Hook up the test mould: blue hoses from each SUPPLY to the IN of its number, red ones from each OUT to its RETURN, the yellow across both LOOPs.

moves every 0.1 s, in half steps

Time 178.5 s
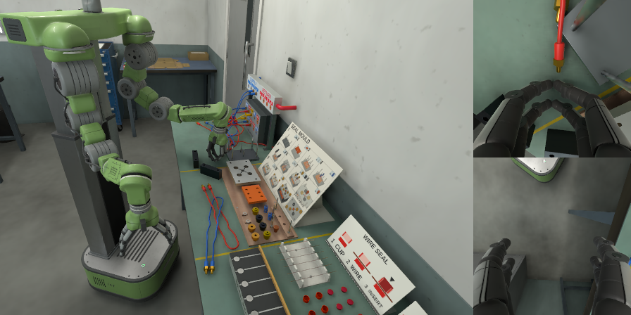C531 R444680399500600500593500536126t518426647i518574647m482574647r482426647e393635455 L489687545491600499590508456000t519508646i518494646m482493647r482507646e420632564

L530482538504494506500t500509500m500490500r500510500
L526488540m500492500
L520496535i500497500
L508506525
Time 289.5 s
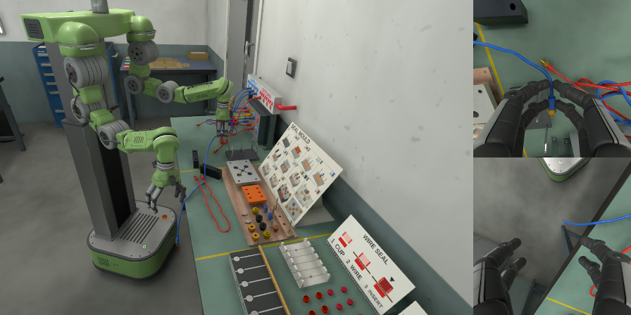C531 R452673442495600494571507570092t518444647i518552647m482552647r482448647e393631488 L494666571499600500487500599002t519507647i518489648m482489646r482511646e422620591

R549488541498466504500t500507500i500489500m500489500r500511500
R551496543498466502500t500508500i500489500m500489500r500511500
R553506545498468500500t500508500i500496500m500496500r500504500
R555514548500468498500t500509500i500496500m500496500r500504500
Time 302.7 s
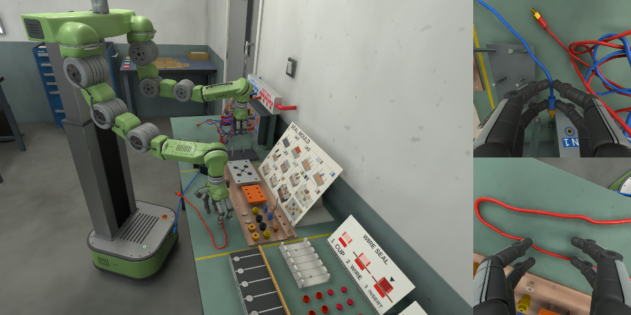C531 R498687443507599492439510579060t518462647i518538647m482539646r482462647e423628480 L517667582497600504472495596002t519507647i518489648m482489646r482511646e443617592

hold
hold
hold
Rm500505501
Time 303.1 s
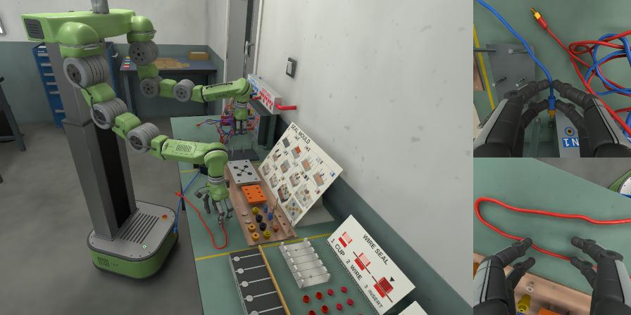C531 R498687443507599492439510579060t518462647i518538647m482539646r482462647e423628480 L517667582497600504472495596002t519507647i518489648m482489646r482511646e443617592

hold
hold
hold
hold
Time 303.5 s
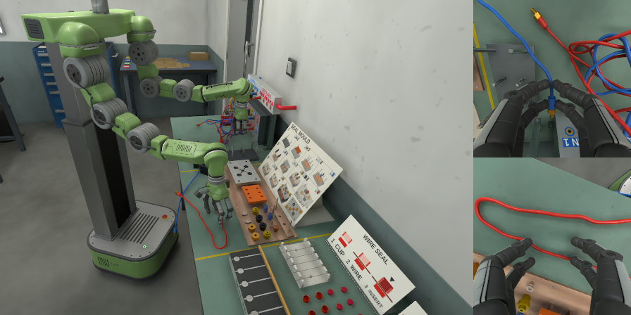C531 R498687443507599492439510579060t518462647i518538647m482538647r482462647e423628480 L517667582497600504472495596002t519507647i518489648m482489646r482511646e443617592

Rm500505500
hold
hold
hold
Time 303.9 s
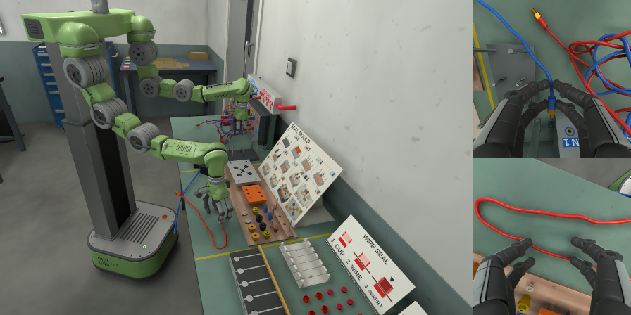C531 R498687443506599492439510579060t518462647i518538647m482538646r482462647e423628480 L517667582497600504472495596002t519507647i518489648m482489646r482511646e443617592

hold
R496482504t500501500i500499500m500503501r500501500
R494468504500502500500t500507500i500493500m500494501r500507500
R490472505500514500500t500512500i500488500m500488500r500512500
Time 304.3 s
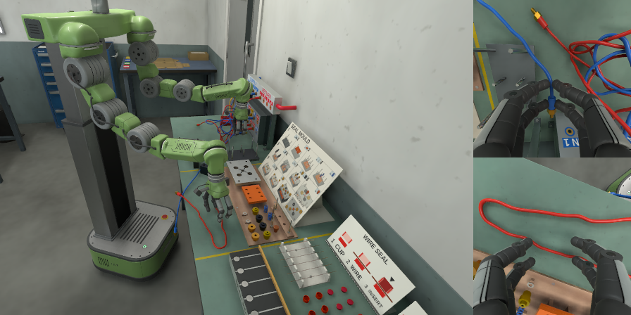C531 R498685443506599492439510579060t518462647i518538647m482541647r482463647e423628480 L517667582497600504472495596002t519507647i518489648m482489646r482511646e443617592

R481486511502526500500t500512500i500488500r500512500
R477494515502534500500t500513500i500487500m500488500r500513500
R475498514502536500500t500513500i500487500m500487500r500513500
R473500516504536500500t500506500i500493500m500487500r500506500
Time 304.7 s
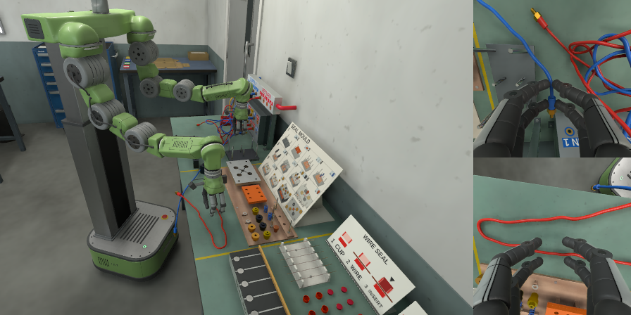C531 R493682446505600492460509591027t518479647i518522647m482526647r482478647e420629482 L517667582497600504472495596002t519507647i518489648m482489646r482511646e443617592

R473500516504538500500t500506500i500494500m500494500r500506500
R473500514502538500500i500496500m500494500r500504500
R473500516502538500500t500505499i500493498m500495498r500507498
R473498516504536500500t500501500i500498500m500497500r500502500
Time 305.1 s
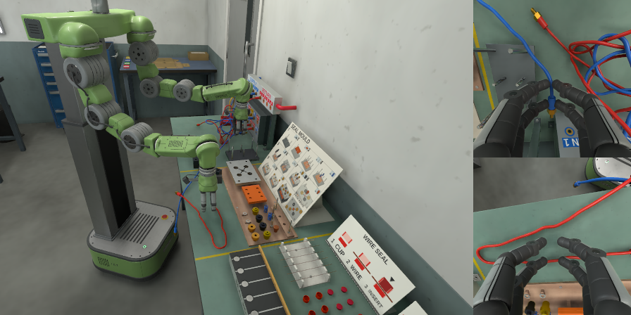C531 R488683449503600493488507599014t518485647i518515647m482517647r482485647e415630484 L517667582497600504472495596002t519507647i518489648m482489646r482511646e443617592

R473498516504536500500m500498500
R473500516502538500500t500499500
R475500516502538500500i500501500r500499500
R473500516504536500500
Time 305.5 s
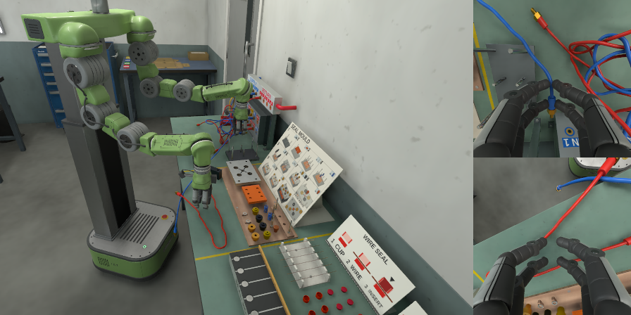C531 R483683452502600494513505599014t518485647i518515647m482515647r482485647e410631486 L517667582497600504472495596002t519507647i518489648m482489646r482511646e443617592

R473500516504536500500
R473500514504538500500
R473500514504538500500
R473500516502536500500
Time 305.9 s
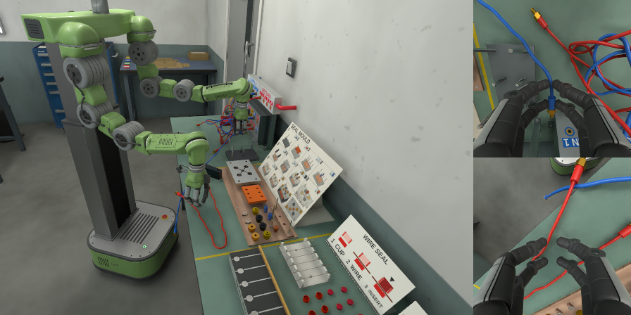C531 R476683456501600497544502590014t518485647i518515647m482515647r482485647e406631488 L517667582497600504472495596002t519507647i518489648m482489646r482511646e443617592

R473500516502536500500
R473500516504538500500
R473500514504536500500
R475500512502532500500
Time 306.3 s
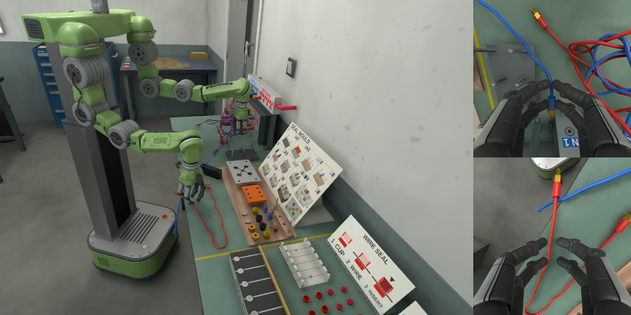C531 R471683459500600499567501574014t518485647i518515647m482515647r482485647e400631491 L517667582497600504472495596002t519507647i518489648m482489646r482511646e443617592

R479500511502528500500
R488500507502516500500
hold
hold
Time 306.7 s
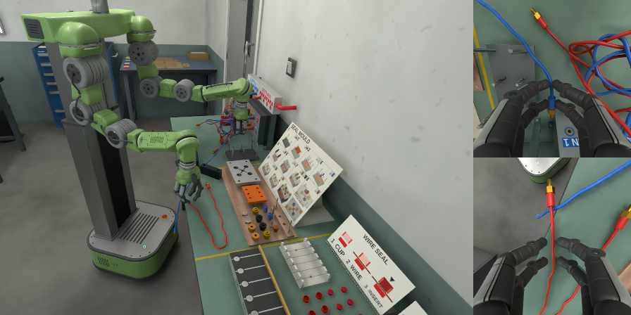C531 R468683461500600500576500565014t518485647i518515647m482515647r482485647e398631492 L517667582497600504472495596002t519507647i518489648m482489646r482511646e443617592

R500512502500500500500
R500524502
R500526502
R500524502
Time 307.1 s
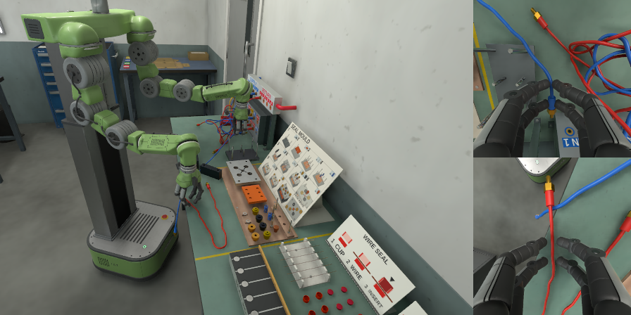C531 R468687461500600500576500564014t518485647i518515647m482515647r482485647e398633492 L517667582497600504472495596002t519507647i518489648m482489646r482511646e443617592

R500514502
hold
Rm500501500
hold
Rt500503500i500498500m500497500r500503500
Rt500505500i500496500m500495500r500505500
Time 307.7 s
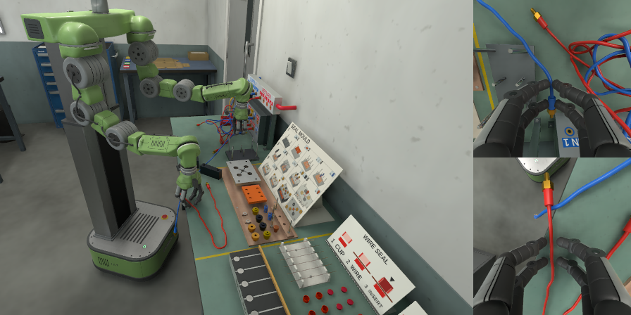C531 R469689461500600500576500564013t518485646i518515646m482514646r482485646e398633492 L517667582497600504472495596002t519507647i518489648m482489646r482511646e443617592

hold
Rt500499500i500495500m500495500r500505500
Rt500499500i500495500m500495500r500505500
Ri500495500m500495500r500505500
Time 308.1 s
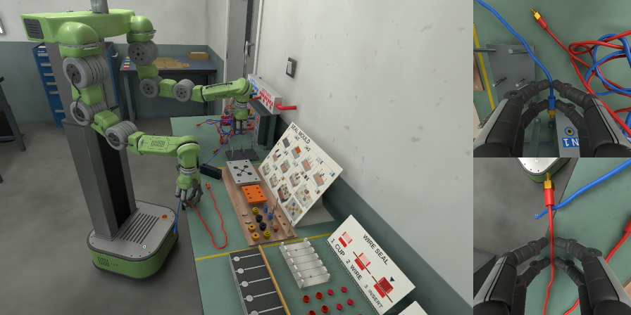C531 R468689461500600500576500565007t518486647i518510647m482509647r482489647e398633492 L517667582497600504472495596002t519507647i518489648m482489646r482511646e443617592

Ri500495500m500495500
Ri500495500m500494500r500507500
Ri500495500m500493499r500507499 L498498500
Ri500494500m500492499r500508499
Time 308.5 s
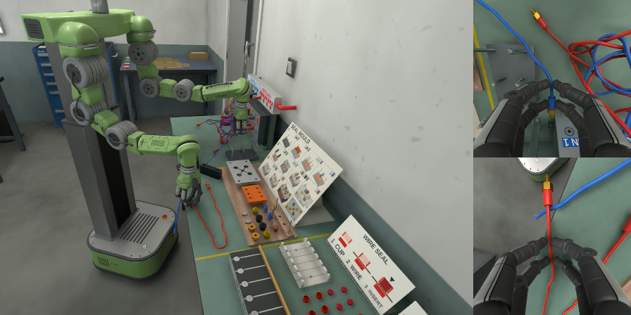C531 R469689461500600499576500564004t518486647i518506647m482508648r482490648e398633492 L517667582497600504472495596002t519507647i518489648m482489646r482511646e443616592

Rr500510498
Rt500505498i500494496m500490495r500511495
R498508500t500513495i500484491m500480489r500521489
R506508492t500519491i500476484m500471482r500530482
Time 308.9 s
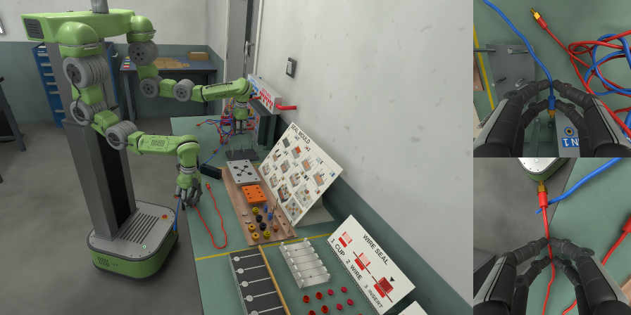C531 R469689461500600499576500564000t518487647i518502647m482507648r482490648e398633492 L517667582497600504472495596001t519507647i518489648m482489646r482511646e443617592

R517506485502502500500t500520491i500474484m500469481r500532482
R521506481
R517504483500504502500t500519491
R509504489
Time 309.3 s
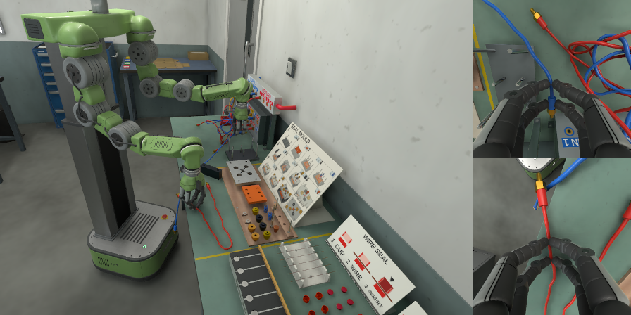C531 R472689458500600500577500564000t518488647i518503647m482507648r482490648e402632489 L517667582497600504472495596001t519507647i518489648m482489646r482511646e443617592

hold
hold
hold
hold
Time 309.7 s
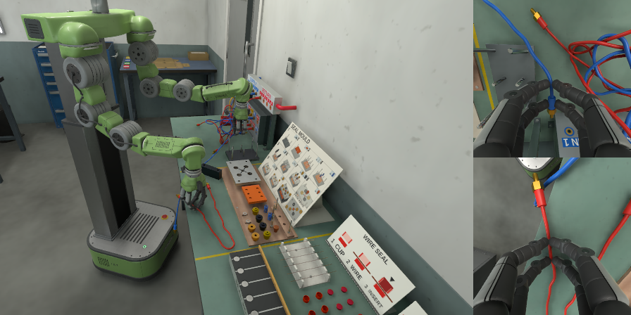C531 R473689457500600500578500563000t518488647i518503647m482507648r482490648e403632489 L517667582497600504472495596001t519507647i518489648m482489646r482511646e443617592

R498506500
R502508498502498500500
R510512493502496500500
R519516489
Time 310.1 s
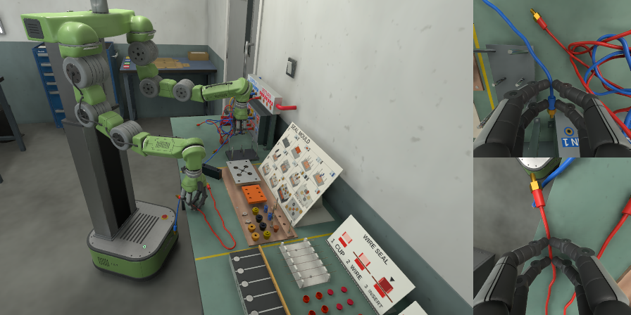C531 R474689457500600500577500564000t518488647i518503647m482507648r482490648e404632488 L517667582497600504472495596001t519507647i518489648m482489646r482511646e443616592

R525516488
R529516488
R531516488
R529516490502502500500
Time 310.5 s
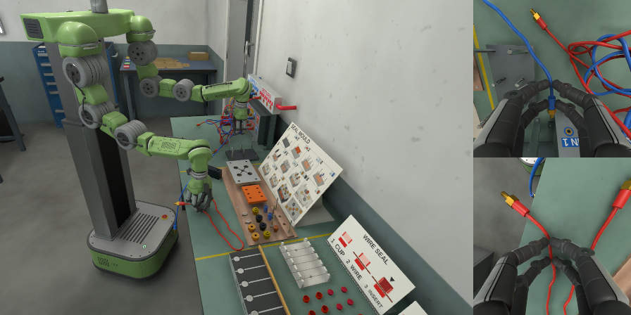C531 R481689454500600499577500564000t518488647i518502647m482506648r482490648e410629485 L517667583498600504472495596001t519507647i518489648m482489646r482511646e443616592

R524516496502512500500
R520516499502522500500
R518516503502530500500
R510516507502534502500
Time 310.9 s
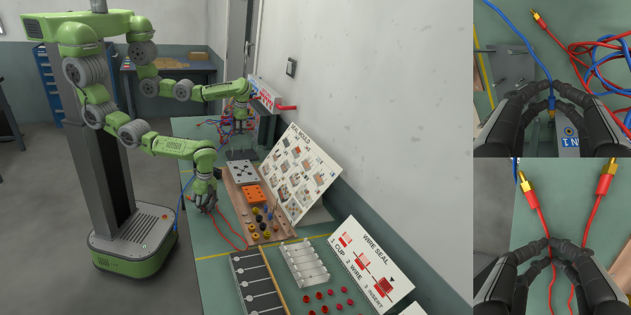C531 R485689453501600499584500555000t518488647i518502647m482506648r482490648e414627484 L517667582498600504472495596001t519507647i518489648m482489646r482511646e443616592

R505516508504534500500
R503516510504532500500
R503516510504530500500
R501516510504524500500
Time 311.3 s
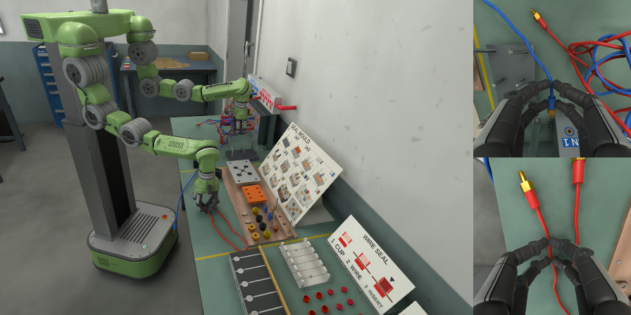C531 R487689454500600499595500532000t518488647i518502647m482506648r482490648e415626484 L517667582497600504472495596001t519507647i518489648m482489646r482511646e443617592

R499516510
hold
hold
hold
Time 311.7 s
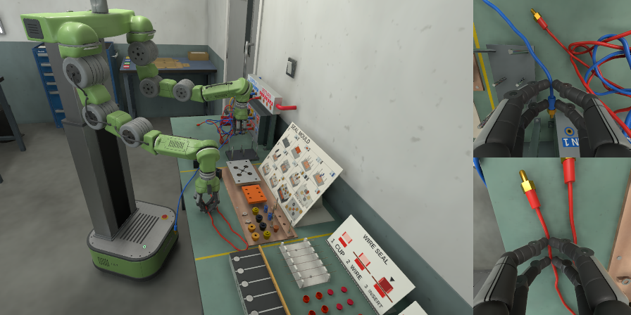C531 R487689454501600499597500525000t518488647i518502647m482506648r482490648e415626485 L517667582497600504472495596001t519507647i518489648m482489646r482511646e443616592

hold
hold
hold
hold
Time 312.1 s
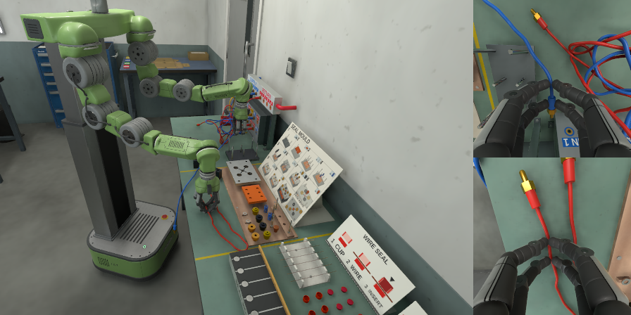C531 R487689454501600499597499525000t518488647i518502647m482506648r482490648e415626485 L517667582497600504472495596001t519507647i518489648m482489646r482511646e443616592

hold
hold
hold
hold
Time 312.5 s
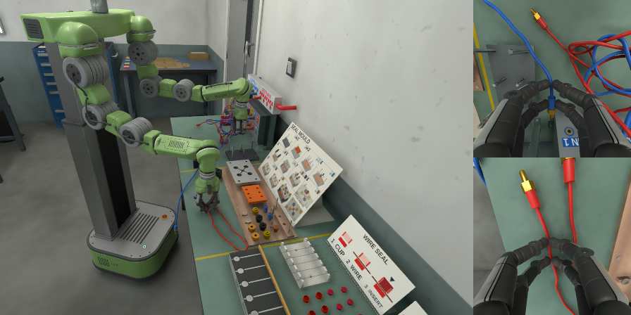C531 R487689454501600499597499525000t518488647i518502647m482506648r482490648e415626485 L517667582497600504472495596001t519507647i518489648m482489646r482511646e443616592

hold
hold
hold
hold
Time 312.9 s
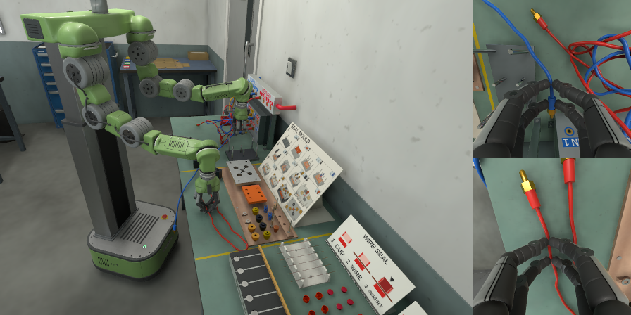C531 R487689454501600499597499525000t518488647i518502647m482506648r482490648e415626485 L517667582497600504472495596001t519507647i518489648m482489646r482511646e443616592

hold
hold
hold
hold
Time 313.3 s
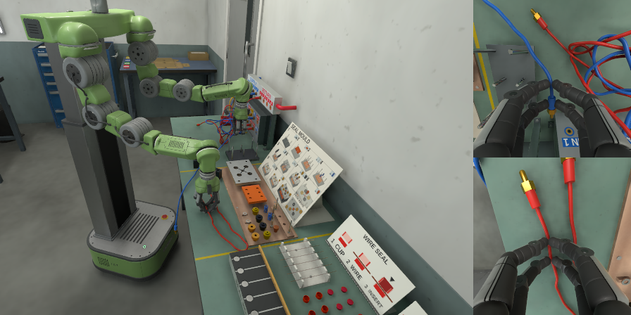C531 R487689454501600499597499525000t518488647i518502647m482506648r482490648e415626485 L517667582497600504472495596001t519507647i518489648m482489646r482511646e443616592

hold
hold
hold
R495498508i500475484 L511504511504500500500
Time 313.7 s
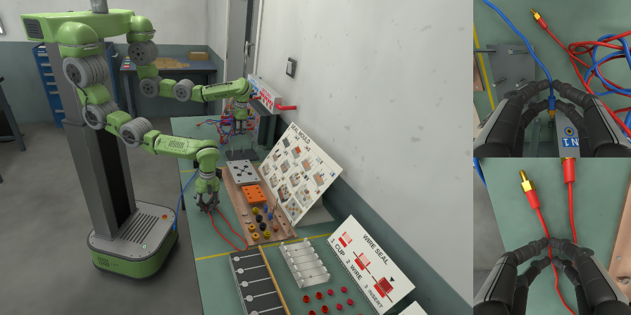C531 R487689454501600499597499525000t518488647i518502647m482506648r482490648e415626485 L517667582497600504472495596001t519507647i518489648m482489646r482511646e443616592

R495480508t500514493i500483488m500478487r500524487 L523510521510500501500
R496456500t500502497i500502496m500497495r500505495 L528512530512500501500
R484444495500500500500t500493499i500517499m500512498r500491498 L528512534512500501500
R459460483500498500500t500490501i500519501m500515499r500488499 L524510540510502501500
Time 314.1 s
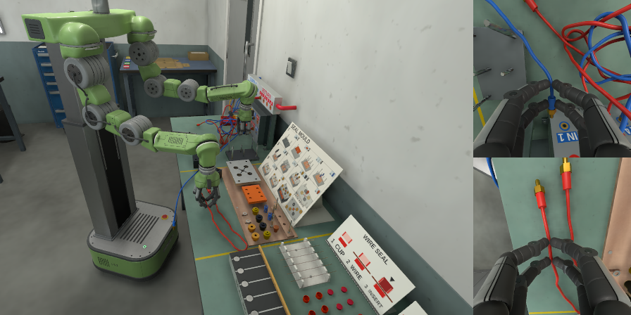C531 R486681455500600500597500525002t518488645i518506645m482509646r482490646e414623485 L523670588496599512472487595001t519507647i518489648m482489646r482511646e449616592

R434480472500496500500t500490502i500519502m500516500r500486500 L517510541506502498500
R416494461500494502500t500495501i500509501m500508501r500492501 L512508537504500498500
R409502456500494502500t500499500i500502500m500502500r500498500 L510506529
R409506456502494502500 L505504516502500500500
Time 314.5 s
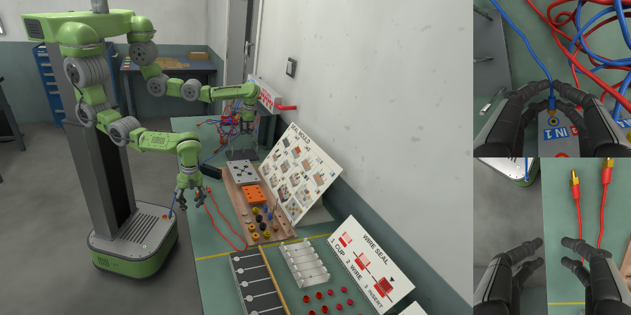C531 R469679447501600500596499529028t518478647i518522646m482522647r482478647e402626485 L527672596496599516473484595001t519507647i518489648m482489646r482511646e452616594

R409506456500494502500r500501500
R407504456500494500500
R407504456500494500500
R412502458500496502500
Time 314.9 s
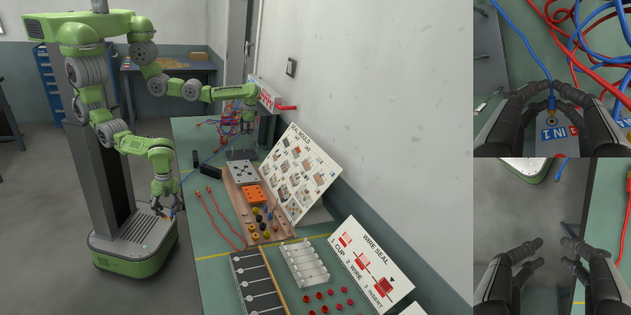C531 R449680437501600501594499533027t518479647i518521646m482522646r482479646e390629486 L527672597496599516473483595001t519507647i518489648m482489646r482511646e453616594

R422502463500496502500
R444502474
R463502484500498502500
R482500493
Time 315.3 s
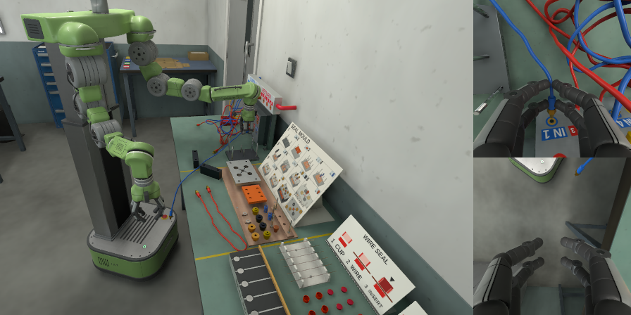C531 R436681430501600501594499535027t518479647i518521646m482522646r482479646e385630487 L527672597496599516473483595001t519506647i518489648m482489646r482511646e453616594

R494500500
hold
hold
hold
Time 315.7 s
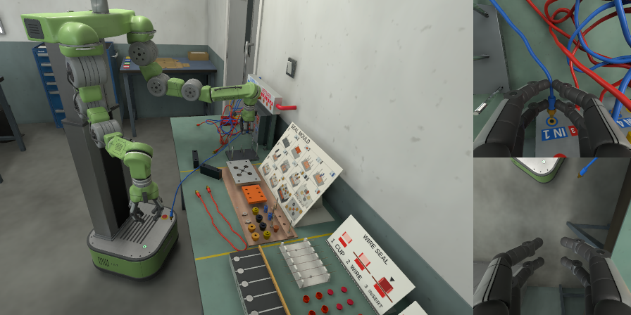C531 R436681430500600501593500536027t518479647i518521646m482522646r482479646e385630487 L527672597496599516473483595001t519506647i518489648m482489646r482511646e453616594

hold
hold
hold
hold
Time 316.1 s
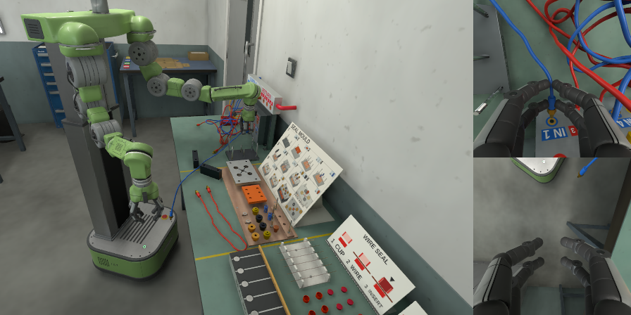C531 R436681430500600501593500535027t518479647i518521646m482522646r482479646e385630487 L527672597496599516473483595001t519506647i518489648m482489646r482511646e453616594

hold
hold
L508502506502506494500
L517506513503510490500
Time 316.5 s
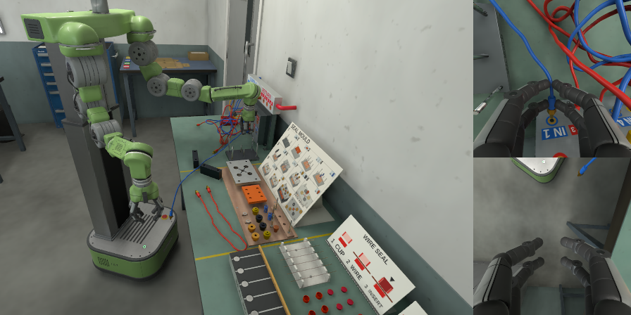C531 R436681430500600501593500535027t518479647i518521646m482522646r482479646e385630487 L528673597498599517474483595001t519506647i518489648m482489646r482511646e452617594

L517508513503508492500
L517508509
L516506505
L514500505
